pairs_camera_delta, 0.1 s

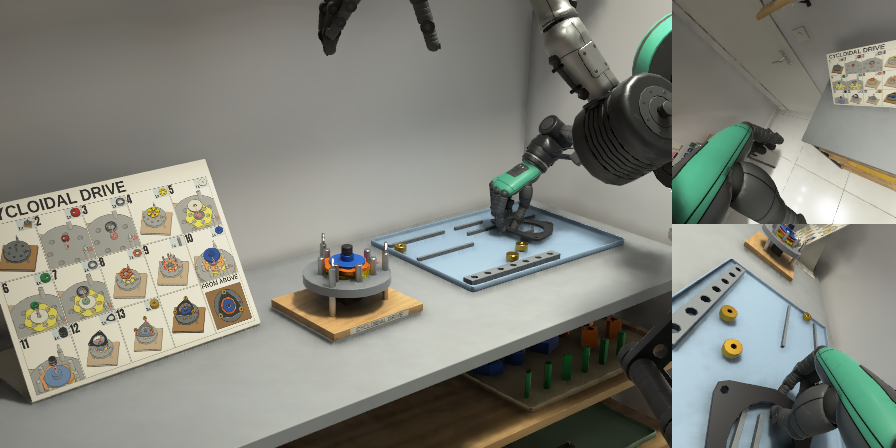R 363 6 2212, -8 95 31, -90 7 -44, 4, tips 15 34 124, 15 61 125, 6 44 68, -9 40 60, -21 40 55. L 52 -208 1198, 0 94 33, 100 -1 2, 96, tips 15 12 123, 21 -106 124, 4 -106 125, -13 -107 122, -28 -104 102. Base. Camera 1572, 0 -94 -34

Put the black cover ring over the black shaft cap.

R: position x=-1 y=-7 z=-4 grip=-4 thumb thumb_x=+0 thumb_y=+9 thumb_z=-2 index index_x=+1 index_y=-9 index_z=-3 middle middle_x=+0 middle_y=+0 middle_z=-3 ring ring_x=+0 ring_y=+1 ring_z=-3 little little_x=+0 little_y=+1 little_z=-2 | L: position x=+0 y=+0 z=+0 | base forward=+0 left=+0 turn_left=+0.0
